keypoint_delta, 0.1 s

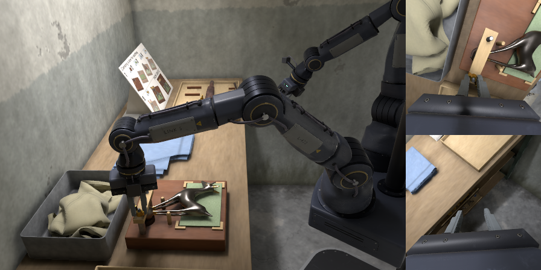R 273 575 1270, -45 85 27, 70 14 70, 50. L -195 606 700, 0 100 0, 98 0 19, 17. Base. Camera 731, -2 49 87, 100 5 0

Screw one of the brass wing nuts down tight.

R500500500 L500500499484501493517501504 B500500500
